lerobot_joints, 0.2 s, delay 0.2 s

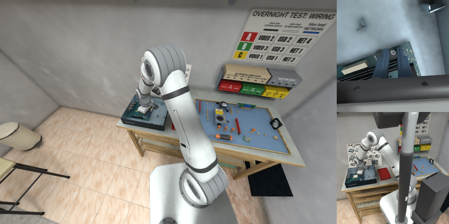R joints -26 36 107 0 38 151, 528 223 885, -1 -1 -100, -81 58 0, 12. Torso joints 505. Base. Camera 1 141 1536, 64 -8 -76, -12 -99 0
{"j1.pos": -25.5, "j2.pos": 36.0, "j3.pos": 106.8, "j4.pos": -0.1, "j5.pos": 37.7, "j6.pos": 151.3, "grip.pos": 11, "t1.pos": 505.0, "forward.pos": 0.0, "left.pos": 0.0, "turn_left.pos": 0.0}

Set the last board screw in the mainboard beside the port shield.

{"j1.pos": -20.7, "j2.pos": 26.9, "j3.pos": 112.4, "j4.pos": -0.2, "j5.pos": 41.1, "j6.pos": 143.0, "grip.pos": 20, "t1.pos": 504.9, "forward.pos": 0.0, "left.pos": 0.0, "turn_left.pos": 0.0}
